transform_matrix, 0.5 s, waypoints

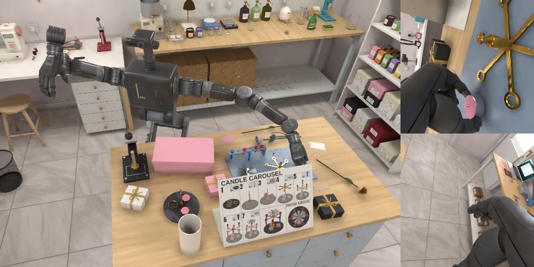R 480 -247 454, 0 0 -100, 100 0 0, 96, tips 15 -12 123, 21 106 124, 4 106 125, -13 107 122, -28 104 102. L 290 905 27, -4 50 -87, -100 -9 0, 21, tips 15 -20 125, 15 -68 126, 6 -43 71, -10 -41 64, -21 -39 58. Base. Camera 1431 575 1186, -73 -14 -67, -21 98 2
right matrix: 0.001 1.000 0.002 0.480 1.000 -0.001 0.000 -0.247 0.000 0.002 -1.000 0.454; gripper: 0.096; thumb: 0.015 -0.012 0.123; index: 0.021 0.106 0.124; middle: 0.004 0.106 0.125; ring: -0.013 0.107 0.122; little: -0.028 0.104 0.102
left matrix: 0.075 -0.996 -0.044 0.290 -0.864 -0.088 0.496 0.905 -0.498 0.001 -0.867 0.027; gripper: 0.021; thumb: 0.015 -0.020 0.125; index: 0.015 -0.068 0.126; middle: 0.006 -0.043 0.071; ring: -0.010 -0.041 0.064; little: -0.021 -0.039 0.058
base: 0.000 0.000 0.000

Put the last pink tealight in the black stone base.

right matrix: 0.000 1.000 0.003 0.480 1.000 0.000 0.000 -0.248 0.000 0.003 -1.000 0.454
left matrix: 0.076 -0.996 -0.044 0.290 -0.864 -0.088 0.497 0.904 -0.498 0.000 -0.867 0.054; gripper: 0.006; thumb: 0.016 -0.028 0.123; index: 0.016 -0.059 0.124; middle: 0.006 -0.043 0.067; ring: -0.010 -0.041 0.059; little: -0.021 -0.040 0.054
